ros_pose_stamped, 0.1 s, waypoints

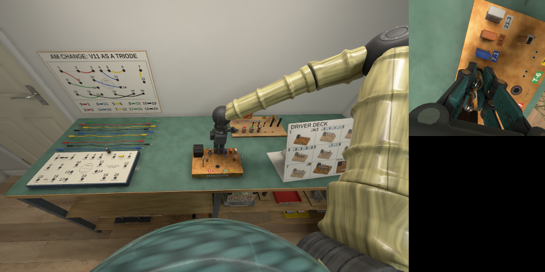R 605 -186 77, 1 0 -100, -99 16 -1, 13. Base. Camera 129 -16 681, 70 -13 -71, -19 -98 0
pose: {position: {x: 0.6051, y: -0.1865, z: 0.0771}, orientation: {x: -0.646, y: 0.763, z: -0.005, w: 0.002}}
gripper: {position: 0.0132}
base: {forward: 0.0000, left: 0.0000, turn_left: 0.000}

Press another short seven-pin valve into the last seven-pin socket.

pose: {position: {x: 0.6051, y: -0.1864, z: 0.0771}, orientation: {x: -0.642, y: 0.767, z: 0.001, w: 0.001}}
gripper: {position: 0.0273}
base: {forward: 0.0003, left: 0.0000, turn_left: 0.000}
